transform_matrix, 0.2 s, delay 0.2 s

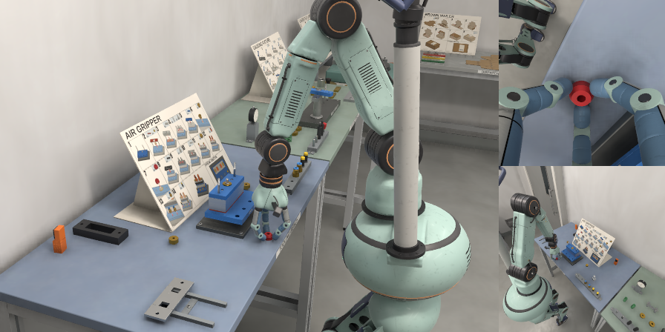R 253 145 16, 0 0 -100, 100 0 0, 22, tips 0 -19 147, 15 9 147, -17 10 147. Base. Camera -96 1337 768, 30 -86 -41, -94 -34 3
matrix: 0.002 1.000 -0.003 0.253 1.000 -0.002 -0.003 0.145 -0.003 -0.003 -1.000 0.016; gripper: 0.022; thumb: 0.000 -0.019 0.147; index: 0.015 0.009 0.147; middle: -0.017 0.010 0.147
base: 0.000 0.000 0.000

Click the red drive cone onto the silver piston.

gripper: 0.003; thumb: 0.000 -0.008 0.142; index: 0.001 0.001 0.140; middle: -0.002 0.002 0.139
